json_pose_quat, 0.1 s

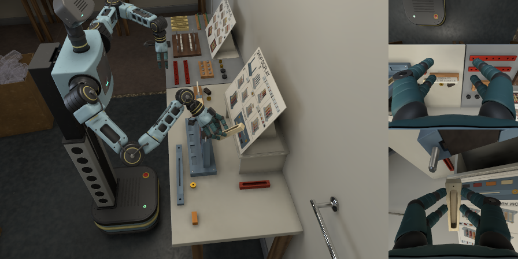R 598 -265 259, 65 -33 -69, 38 92 -8, 21, tips 18 -18 130, 19 19 131, -19 19 131, -19 -18 131. L 354 320 240, -1 0 -100, 0 100 0, 69, tips 18 43 131, 19 -43 131, -19 -43 131, -19 43 131. Base. Camera 452 -1091 1180, 3 68 -73, 100 -8 -4
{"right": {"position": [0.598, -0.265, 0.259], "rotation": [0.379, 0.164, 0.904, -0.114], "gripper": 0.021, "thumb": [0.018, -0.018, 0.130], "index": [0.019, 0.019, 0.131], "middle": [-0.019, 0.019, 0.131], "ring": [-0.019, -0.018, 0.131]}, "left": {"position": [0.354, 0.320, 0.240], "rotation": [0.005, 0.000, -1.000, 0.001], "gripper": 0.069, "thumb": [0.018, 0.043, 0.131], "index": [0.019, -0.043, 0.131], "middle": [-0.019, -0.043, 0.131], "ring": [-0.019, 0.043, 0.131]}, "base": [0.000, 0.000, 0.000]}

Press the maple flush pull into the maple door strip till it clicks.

{"right": {"position": [0.577, -0.219, 0.275], "rotation": [0.455, -0.060, 0.867, -0.193], "gripper": 0.006, "thumb": [0.018, 0.000, 0.123], "index": [0.019, -0.008, 0.118], "middle": [-0.019, -0.008, 0.118], "ring": [-0.019, 0.010, 0.118]}, "left": {"middle": [-0.019, -0.042, 0.131]}}
